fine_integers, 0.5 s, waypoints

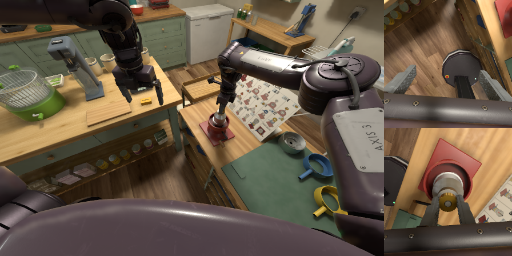R 621 -90 199, 0 0 -100, 92 -38 0, 29. L 462 223 373, 0 0 -100, 0 -100 0, 110. Base. Camera 130 10 692, 58 7 -81, 12 -99 0
62066,-9023,19887,26121,17423,-10,2906,46173,22284,37333,31409,3,-47,11000,0,0,0

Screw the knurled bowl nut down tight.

62206,-9046,19871,27805,14586,44,2097,46156,22316,37345,31411,7,-56,11000,30,-13,7
